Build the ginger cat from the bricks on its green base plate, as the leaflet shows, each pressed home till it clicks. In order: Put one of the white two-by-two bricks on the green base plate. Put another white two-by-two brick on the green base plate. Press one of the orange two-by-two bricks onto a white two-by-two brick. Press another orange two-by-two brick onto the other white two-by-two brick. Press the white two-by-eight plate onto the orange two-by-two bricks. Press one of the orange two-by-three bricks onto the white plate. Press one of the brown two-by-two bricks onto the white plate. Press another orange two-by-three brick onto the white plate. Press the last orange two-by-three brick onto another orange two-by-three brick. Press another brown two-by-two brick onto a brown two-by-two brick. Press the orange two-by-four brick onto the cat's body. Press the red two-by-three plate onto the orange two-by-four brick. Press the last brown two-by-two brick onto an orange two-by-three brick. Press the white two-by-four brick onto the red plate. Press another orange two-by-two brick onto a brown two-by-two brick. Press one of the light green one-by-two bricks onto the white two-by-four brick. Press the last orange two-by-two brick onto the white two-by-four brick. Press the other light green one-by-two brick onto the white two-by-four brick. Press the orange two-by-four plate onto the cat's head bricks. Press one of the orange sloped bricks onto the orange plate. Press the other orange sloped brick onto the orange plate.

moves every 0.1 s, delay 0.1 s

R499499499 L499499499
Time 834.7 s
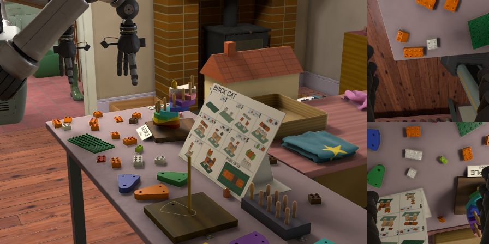C518 R458606709500600500470500595126t500425645i523574647m500574647r477574647e437523635 L386628796500600500531500405126t500576645i523426647m500426647r477426647e313537797

R499498499 L499497499
R499494498e500495501 L499493499e501495501
R499488498e501489501 L499488498e502489501
R499483498e501484501 L499483498e502483501
R499479498e500481502 L499479498e502480500
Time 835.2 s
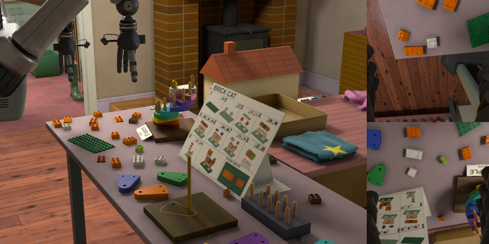C518 R457603709500600500470500595126t500425645i523574647m500574647r477574647e437521635 L386625796500600500531500405126t500576645i523426647m500426647r477426647e313535797

R500475499e498478502 L500474499e501478499
R500473499e497478502 L500473499e501477499
R499477498e499480502 L499477499e501479500
R499481498e501482502 L499481499e501481501
R499481499e501481502 L499481499e502481501
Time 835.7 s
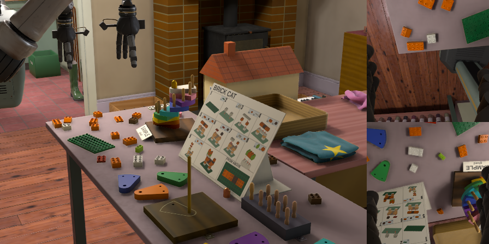C518 R457589708500600500470500595126t500425645i523574647m500574647r477574647e437509635 L386611796500600500531500405126t500576645i523426647m500426647r477426647e313523796

R499479499e500480502 L499479498e502480501
R499478498e500479502 L499477498e501479501
R499478498e500480501 L499478498e502479501
R499480498e501480502 L499479499e502480501
R499480499e501480502 L499480499e502480501
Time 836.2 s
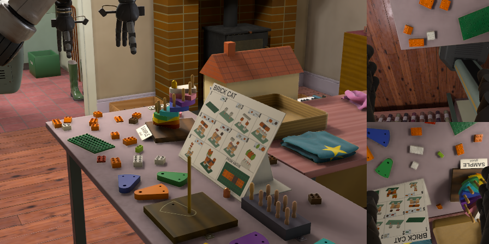C518 R457579709500600500470500595126t500425645i523574647m500574647r477574647e437498635 L386601796500600500531500405126t500576645i523426647m500426647r477426647e313512796

R499478499e500480502 L500478499e502479501
R499478499e500480502 L500477498e502479501
R499479498e500480502 L499479498e502480501
R499480498e500480502 L499480498e501480501
R499479498e500480502 L499479499e501480501
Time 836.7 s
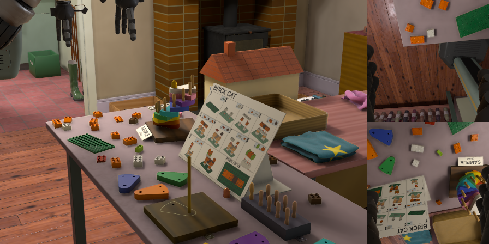C518 R457568709500600500470500595126t500425645i523574647m500574647r477574647e437486635 L386590796500600500531500405126t500576645i523426647m500426647r477426647e313500796

R499479498e500480502 L499478499e501479500
R499480498e500481502 L499479499e502480501
R499483498e502482502 L499482498e502482502
R499488499e503486502 L499488498e503485504
R500493499e502492502 L499494499
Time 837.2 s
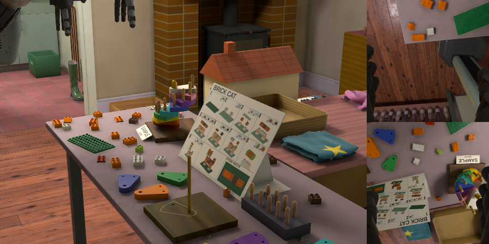C518 R457557709500600500470500595126t500425645i523574647m500574647r477574647e437475635 L386579796500600500531500405126t500576645i523426647m500426647r477426647e313489796

hold
R499499498
hold
hold
hold
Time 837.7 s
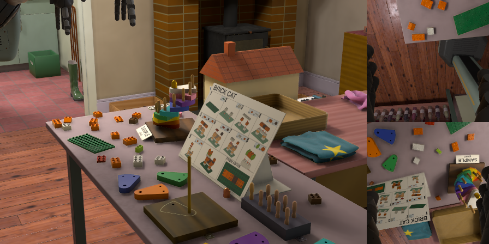C518 R458556709500600500470500595126t500425645i523574647m500574647r477574647e438473635 L386578796500600500531500405126t500576645i523426647m500426647r477426647e313487797

L499498498 B503504503
B511513510
B520525519
B528536526
B533542530
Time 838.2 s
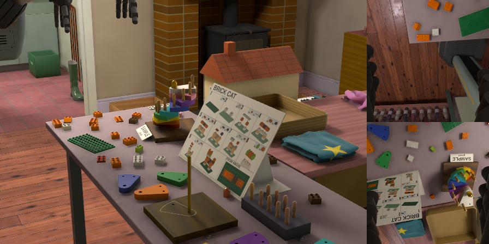C518 R459555719500600501466499594126t500425645i523574647m500574647r477574647e441473644 L384577804500600501534501406126t500576645i523426647m500426647r477426647e312487802

B534543532
B530540529
B523531523
B514518514
hold
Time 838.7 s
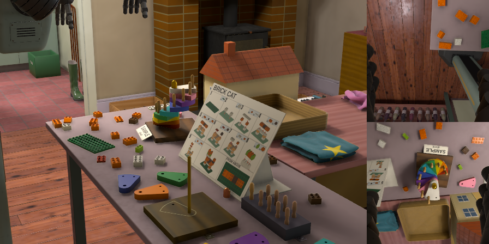C518 R462556760500600499456501590126t500425645i523574647m500574647r477574647e452473680 L378579836500600499544499410126t500576645i523426647m500426647r477426647e306487823

hold
hold
hold
hold
hold
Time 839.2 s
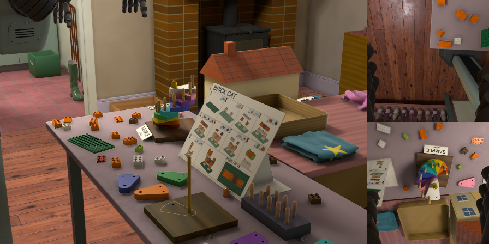C518 R461556757500600501456499590126t500425645i523574647m500574647r477574647e452473682 L378577833500600501544500410126t500576645i523426647m500426647r477426647e306487825

hold
hold
hold
hold
hold
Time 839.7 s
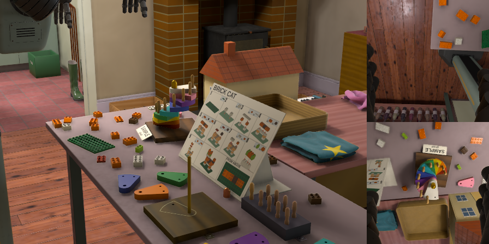C518 R461556758500600500456500590126t500425645i523574647m500574647r477574647e452473683 L378578835500600500544500410126t500576645i523426647m500426647r477426647e306487825

L500503502
L501507504499499499500
L501512506499497498500e498516510
L502517507500496497500e497524514
L503523507499496497500e498530517
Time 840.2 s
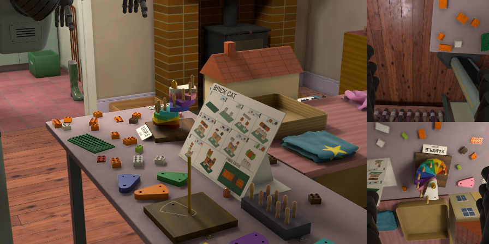C518 R461556759500600500456500590126t500425645i523574647m500574647r477574647e452473683 L378582837502600499547498412126t500576645i523426647m500426647r477426647e305491827

L505530507499496497500e500535519
L507537507499496497500e502541520
L507542505499496498500e505543519
L509546502499497499500e509548519
L511549497e513551518
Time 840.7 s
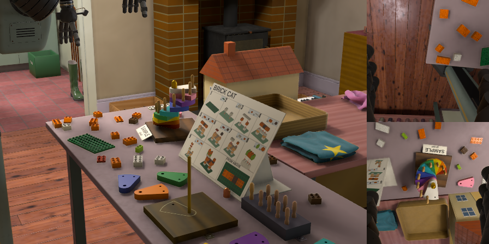C518 R461556759500600500456500590126t500425645i523574647m500574647r477574647e452473683 L382602841507600496553493416126t500576645i523426647m500426647r477426647e306510837

L512550492500499501500e518552516
L512549488501500502500
L513547484501502502500e522549510
L514542482501504502500e524542507
L514537482502505502500
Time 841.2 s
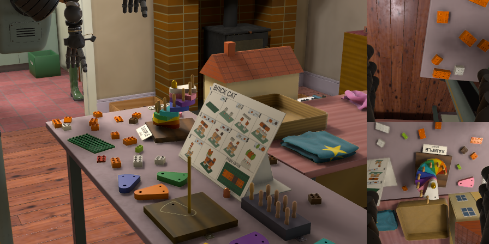C518 R461556759500600500456500590126t500425645i523574647m500574647r477574647e452473683 L389630836504600496552494415126t500576645i523426647m500426647r477426647e315538844

L513532482503505502500
L510525483503504501500
L508518486502504501500e517518500
L505513490501503501500e514512500
L504506494e508507500
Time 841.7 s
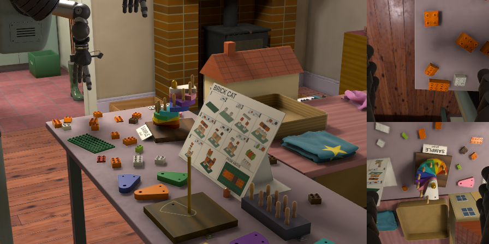C518 R461556759500600500456500590126t500425645i523574647m500574647r477574647e452473683 L395645828500600499545499411126t500576645i523426647m500426647r477426647e327554845

hold
hold
L499499499
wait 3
L499498498
hold
hold
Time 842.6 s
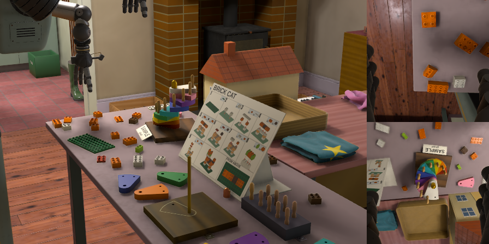C518 R461556759500600500456500590126t500425645i523574647m500574647r477574647e452473683 L395646827500600499544500410126t500576645i523426647m500426647r477426647e328555845

hold
Li500498499r500498499
Li500491496r500491496
Li500483491r500483491
Li500481489r500481489
Li500481487r500481487
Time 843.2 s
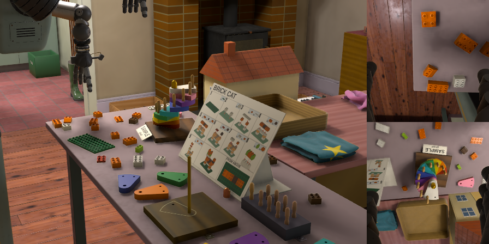C518 R461556759500600500456500590126t500425645i523574647m500574647r477574647e452473683 L395646827500600499544500410126t500576645i523415641m500426647r477415641e328555845

Li500486490r500486490
hold
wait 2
Ri500502499r500502499
Ri500510496r500510496
Ri500517491r500517491
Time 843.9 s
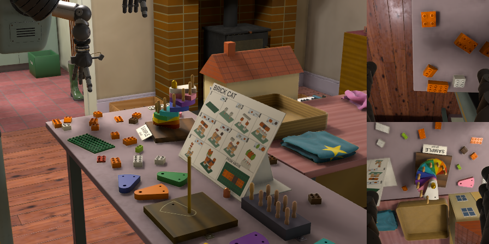C518 R461556759500600500456500590126t500425645i523574647m500574647r477574647e452473683 L395646827500600499544500410126t500576645i523397629m500426647r477397629e328555845

Ri500515492r500515492
Ri500516490r500516490
Ri500515489r500515489
hold
hold
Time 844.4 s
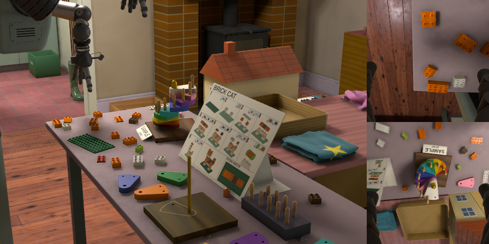C518 R461556759500600500456500590126t500424645i523595636m500574647r477595636e452473683 L395646827500600499544500410126t500576645i523397629m500426647r477397629e328555845

Ri500504497r500504497
R499500498500499500500t500504500i500503497m500497500r500503497 Lt500497500m500504500
R499501498500498500500t500507500i500502498m500493500r500502498 L499499498501499500500t500493500m500507500
R500503496500494500500t500510500m500491500 L499499497501496500500t500490500m500509500e503498501
R501506494500489500500t500510500m500490500 L498499495500492500500t500489500m500510500e503494502
R502511490501485500500t500509500m500490500 L497499493500487500500t500491500m500510500e503493502
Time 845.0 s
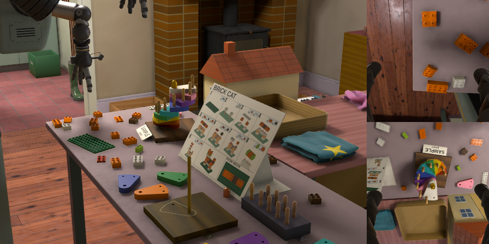C518 R461557758500600500452500588118t500431645i523602629m500567647r477602629e452473683 L395646827500600500547500412118t500569645i523397629m500433647r477397629e328555845

R504518486501481500500t500508500m500489500 L496500489500483500500t500492500m500511500
R506526482500478500500t500506499m500489499 L494501484500479500500t500494500m500511500
R507533478500476501500t500506499m500489499 L491502479500476501500t500494499m500511499
R508538475500475501500t500506500m500489500 L490503474500475501500t500494499m500511500
R509542472500475500500t500507500m500489500e515513486 L488504468501474501500t500493499m500511500e506506500
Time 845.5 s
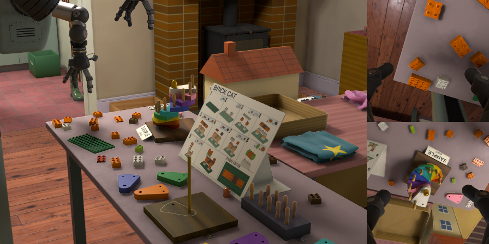C518 R464567752500600500426500568093t500442645i523602629m500552647r477602629e458476677 L393647821500600500571500429093t500558646i523397629m500448647r477397629e329554846

R509545471501476500500t500508500m500489500e515514487 L486506464501473501500t500492499m500511500e509506500
R509545471501476501500t500509500m500495500e515515488 L486508463500473501500t500491500m500505500e511508500
R509545471500475501500t500509499m500495500 L486513464500473501500t500491500m500505500e512512499
R510545471500475500500t500509499m500496500e518524489 L487517466500472500500t500491500m500504500
R509545472501475500500t500509500e525536483 L489521471500473501500t500491500
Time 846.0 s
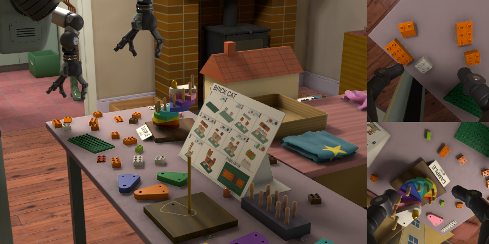C518 R470594736498600500402498522068t500452645i523602629m500538646r477602629e466484670 L385651802498600500597502477068t500547645i523397629m500462647r477397629e333558845

R509546471500475500500t500504500e527544479 L491525477500473501500t500501500m500503500
R510545471500475500500t500505500i500498501m500489498r500498501e523545480 L494525483500474500500t500494500i500502501m500513498r500502501
R509546471500475500500t500501500i500501500m500499500r500501500e518543481 L495523488499475500500t500499500i500500499m500501500r500500499
R509545472500475500500t500504500m500502500e515542480 L497518493499478500500t500495500i500499499m500497500r500499499
R509546472500475500500m500505501e512541480 L498514497500483501500m500494501
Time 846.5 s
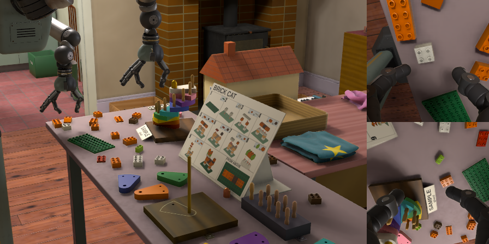C518 R475619721498600500403498475052t500460645i523601630m500530646r477601630e478506659 L381664791498600499596502527051t500540645i523399630m500471646r477399630e336568842

R509547473500475500500e509543480 L500510498500487500500t500497500
R509547474500475500500e506546480 L500506499500492500500
R508546475500475500500e503547480 L500503500500496500500
R507546476501475500500e500542482 L499502499500498500500e501500500
R506544478501475500500e498536486 L499501499
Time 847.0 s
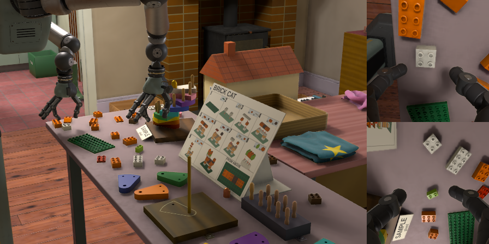C518 R481645707498600498426497433054t500463645i523603629m500535646r477603629e482530648 L381670790497600499588503547054t500537645i523397629m500465647r477397629e335570841

R506541481500475499500e497532491
R505535486500477499500e497527496 L500501499
R503528490500480500500
R501521493500483500500 L499500500
R500513497500488500500e499508502
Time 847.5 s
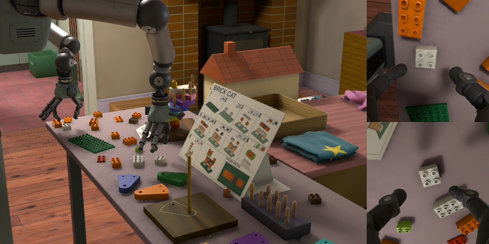C518 R484667698499600497461497408054t500463645i523603629m500535646r477603629e481546644 L381671790497600499588503548054t500537645i523397629m500465647r477397629e336571841

R499507499500493500500e498510498
R499504499500496500500e498509498 L499499499
R500502499
R500501499
hold
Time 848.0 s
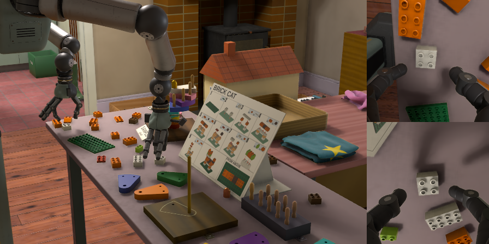C518 R484671697499600497474497403054t500463645i523603629m500535646r477603629e480550643 L381671790497600499588503548054t500537645i523397629m500465647r477397629e335570841

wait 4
R499499500
hold
hold
R499499499
hold
L499501499t500498500m500502500
L498509498500499500500t500495500m500505500
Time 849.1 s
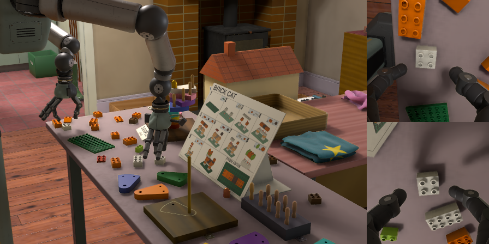C518 R484671697499600497474497404054t500463645i523603629m500535646r477603629e480550644 L381671790497600499588503548054t500537645i523397629m500465647r477397629e335570841

L496517497t500492500m500509500
L496518498t500489500m500511500
L499515498t500488500m500512500
L499509498t500489500m500505500
L499504499t500495500m500505500
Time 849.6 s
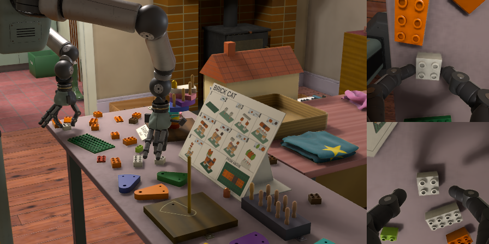C518 R484671697499600497474497404054t500463645i523603629m500535646r477603629e480550643 L380679789497600499587503549030t500526645i523397629m500478647r477397629e335573839

L499502500t500496499i500501501m500508498r500501501
Lt500487495i500505504m500524491r500505504
Lt500478491i500506505m500536482r500506505
L499500500t500476489i500506505m500538480r500506505
L499498500t500476489i500506505r500506505
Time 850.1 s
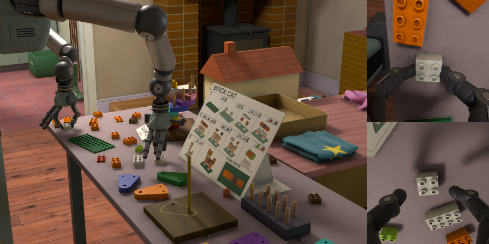C518 R484671697499600497474497404054t500463645i523603629m500535646r477603629e480550644 L380679789497600499587503548025t500523645i523401632m500480646r477401632e335574839

L500496500i500506505r500506505
L501490498500499500500t500476490i500507505r500507505
L502485495500498500500i500507504m500538480r500507504
L507481489500498500500i500506504r500506504
L512479482500497500500i500507504r500507504
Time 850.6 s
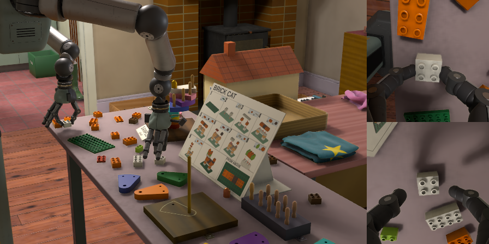C518 R484671697499600497474497404054t500463645i523603629m500535646r477603629e480550644 L381675788497600498586503550025t500522644i523412640m500480646r477412640e336573840

L519479475501496500500i500507504r500507504e537513495
L524481468501496500500i500504502r500504502e556511493
L529485462500496501500i500503501r500503501e571507489
L530490458500496501500i500503501r500503501e577502483
L531494457500496501500e578496476
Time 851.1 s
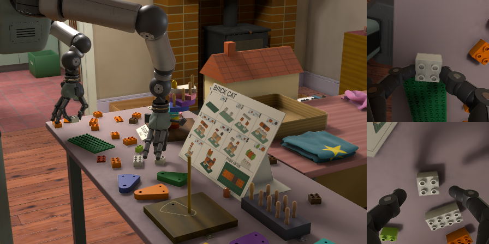C518 R484671697499600497474497404054t500463645i523603629m500535646r477603629e480550644 L392666773498600498583503556024t500522644i523418643m500480646r477418643e359578836

L532496456500496501500i500503501r500503501e575491470
L531499457500495500500e568487466
L530503458500495500500e562483463
L528507461500496500500e554482461
L525510464500496500500e546482461
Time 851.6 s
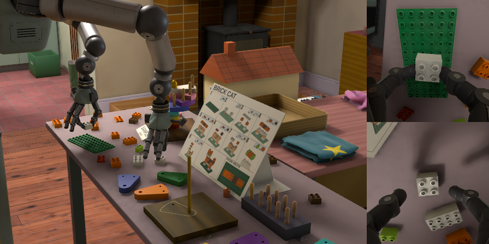C518 R484671697499600497474497404054t500463645i523603629m500535646r477603629e480550643 L412665748498600498578503563024t500522644i523422645m500480646r477422645e398573819

L519514472500496500500e531489468
L514516480499497500500e515501477
L508515489499498500500e504508488
L503512494499498500500e500508493
L501507498
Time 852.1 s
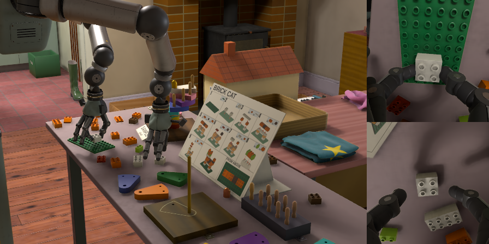C518 R484671697499600497474497404054t500463645i523603629m500535646r477603629e480550643 L421673736497600498574503567024t500522644i523422645m500480646r477422645e413570803

L499504499
hold
hold
L499499501
hold
hold
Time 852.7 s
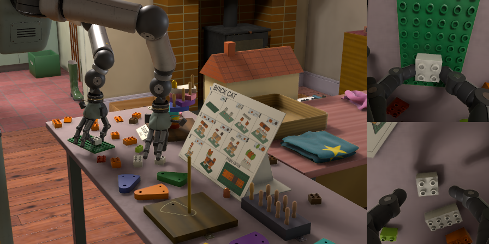C518 R484671697499600497474497404054t500463645i523603629m500535646r477603629e480550643 L421675736498600498573503568024t500522644i523422645m500480646r477422645e412571803

hold
hold
L498500501
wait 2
L499499501
hold
L500500501
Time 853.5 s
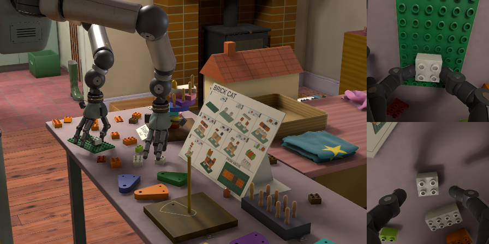C518 R484671697499600497474497404054t500463645i523603629m500535646r477603629e480550643 L421675736498600498573503568024t500522644i523422645m500480646r477422645e412571803

L503502500
L503503500
L501503500
L499502500
L499502501
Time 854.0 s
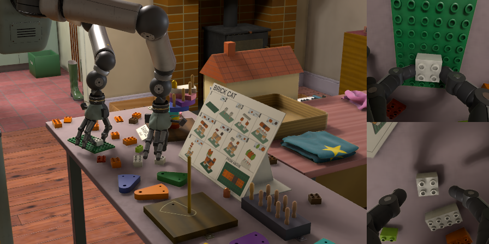C518 R484671697499600497474497404054t500463645i523603629m500535646r477603629e480550643 L422677736498600498573503568024t500522644i523422645m500480646r477422645e412572803

hold
hold
L499503501
L499507500
L499508501
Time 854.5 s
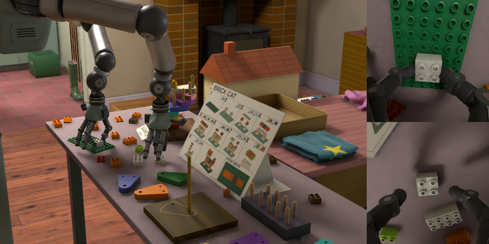C518 R484671697499600497474497404054t500463645i523603629m500535646r477603629e480550643 L422677736498600498573503568024t500522644i523422645m500480646r477422645e412572802

L498508501
hold
hold
L498509501497500498500t500476489m500539479
L498510502495500496500
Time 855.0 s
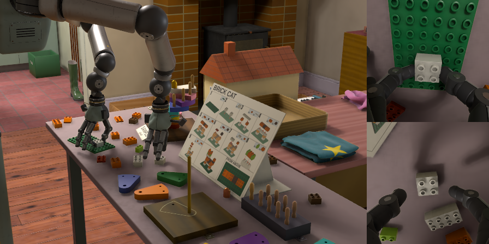C518 R484671697499600497474497403054t500463645i523603629m500535646r477603629e480550644 L422678736499600498574503568024t500522644i523422645m500479646r477422645e412572802

L498510502496500497500
L499510501
hold
hold
hold
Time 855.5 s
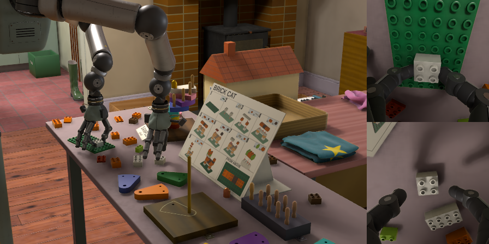C518 R484671697499600497474497404054t500463645i523603629m500535646r477603629e480550644 L422678736503600494574502567024t500521643i523422645m500478646r477422645e409573806

hold
R498506500500499500500t500503500m500497500 L499506501t500488496m500522492
R496513500t500507500m500493500 L498503501499500500500t500501500m500501500
R496515500t500510500m500490500 L499501501m500500501
R498511500t500512500m500488500 L499500501499500500500
R499506500t500512500m500489500 Lt500501500m500501500
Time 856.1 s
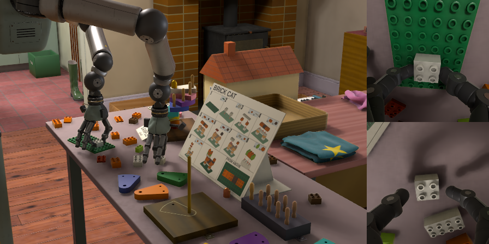C518 R483676697499600497475497403043t500468645i523603629m500529647r477603629e480553645 L422678737503600493574503567028t500522643i523422645m500476646r477422645e409573807

R498503500t500504499i500499501m500494499r500499501 L498499500t500501500m500500499
Rt500511496i500496504m500483494r500496504 L498498500t500505500i500498499m500496499r500498499
Rt500520492i500494505m500470486r500494505 L499496500t500512501i500488494m500490499r500488494
Rt500525489i500494505m500464481r500494505 L500491501500501500500t500514502i500483491m500489500r500483491
Ri500494505r500494505 L500487504500503500500t500510502
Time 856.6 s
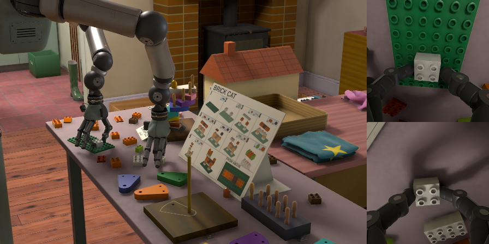C518 R483678697499600497475497403026t500476644i523600632m500520646r477600632e480555645 L422677737502600492574503567037t500527643i523419643m500472646r477419643e408572808

R499498500t500525489i500494505m500464481r500494505 L502483510500506500500t500505501i500488491m500497501r500488491
R499495500t500525490i500493505r500493505 L504481516500509501500i500492494r500493494
R497490502 L508480526501512501500i500493494r500493494
R495487504500502499500 L510482534501513501500
R489483507500504499500t500524490i500495503r500495503 L512485541500514500500e490473524
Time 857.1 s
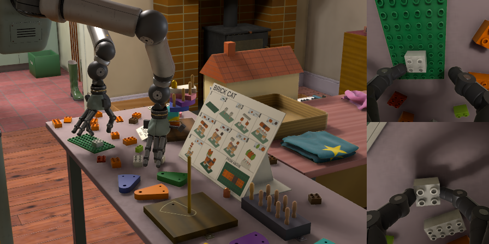C518 R483676697499600497475497403025t500477644i523590639m500520646r477590639e480553645 L425668744500600493582504556053t500536645i523400631m500465647r477400632e408564814

R483480512500505500500 L513489545500515500500
R474480519500506500500i500495503r500495503 L515491548500515501500i500499499r500499499
R467483523500507500500 L515494549501515501500
R463487526500507500500 L515495549501515500500
R459490528500507500500i500498501r500498501 L515496549501515500500
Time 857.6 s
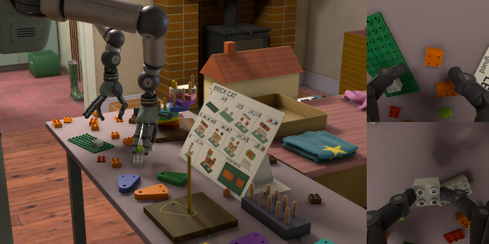C518 R472667705499600498465498406025t500477644i523585642m500520646r477585642e481551648 L433662769497600494595505532053t500536645i523398629m500465647r477398629e402551826

R458492529500507500500 L516498549501514501500
R458494530499507500500e497509540 L516499549501515501500
R457496530499507500500i500498501r500498501e495509542 L516500548501515500500
R456497530500507500500e492511541 L515501548501515500500
R457498529500507500500e489512541 L515503547501515500500
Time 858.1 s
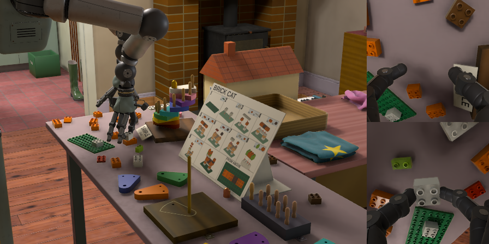C518 R450663721499600497453497412025t500477644i523583643m500520646r477583643e480556666 L442662796494600496600506504053t500536645i523397629m500465647r477397629e397545831

R458499529500508500500e486513541 L514505545501515500500
R457500530500508500500e483514541 L514508541502515499500
R458501530500507500500e481506545 L513511536502514499500
R459504528500507500500e479501546 L509513527501513500500e507513492
R461506527501507500500e476505540 L506514520501512500500
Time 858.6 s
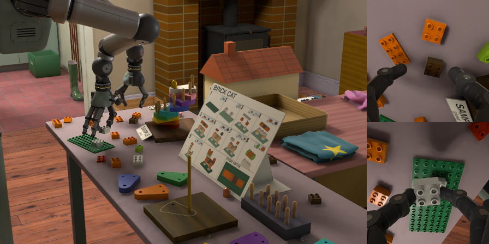C518 R429663737498600497442497419025t500477644i523582644m500520646r477582644e471562690 L449665819493600500597506479053t500536645i523397629m500465647r477397629e399544830

R463508525501507500500 L503512511501510499500
R466511523500507500500 L502509505501507499500
R473514517500507500500 L500506500501504500500
R481515512501506500500 L499503499501502500500e502507497
R489513507501504500500 L500501499e499508499
